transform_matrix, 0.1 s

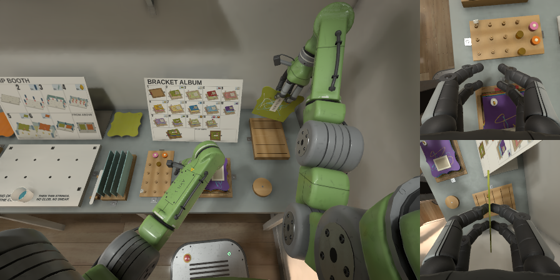R 577 -308 319, 7 15 -99, 95 -32 1, 0, tips 19 -6 145, 18 6 146, -18 6 146, -18 -6 146. L 391 87 88, 11 46 -88, 98 -22 1, 25, tips 18 21 146, 18 -19 146, -18 -21 146, -18 21 146. Base. Head -5 57. Camera 103 -9 802, 54 -5 -84, -9 -100 0
right matrix: 0.311 0.948 0.065 0.577 0.937 -0.317 0.149 -0.308 0.162 0.015 -0.987 0.319; gripper: 0.000; thumb: 0.019 -0.006 0.145; index: 0.018 0.006 0.146; middle: -0.018 0.006 0.146; ring: -0.018 -0.006 0.146
left matrix: 0.189 0.976 0.110 0.391 0.861 -0.218 0.460 0.087 0.472 0.008 -0.881 0.088; gripper: 0.025; thumb: 0.018 0.021 0.146; index: 0.018 -0.019 0.146; middle: -0.018 -0.021 0.146; ring: -0.018 0.021 0.146
base: 0.000 0.000 0.000
head: -0.088 0.993

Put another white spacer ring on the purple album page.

right matrix: 0.375 0.923 0.086 0.571 0.901 -0.385 0.199 -0.298 0.217 0.003 -0.976 0.319; thumb: 0.019 0.013 0.134; index: 0.018 -0.023 0.128; middle: -0.018 -0.022 0.128; ring: -0.018 0.024 0.127
left matrix: 0.120 0.991 0.063 0.389 0.908 -0.135 0.397 0.140 0.402 0.010 -0.916 0.088; gripper: 0.010; thumb: 0.018 0.017 0.145; index: 0.018 -0.014 0.144; middle: -0.018 -0.014 0.144; ring: -0.018 0.014 0.144
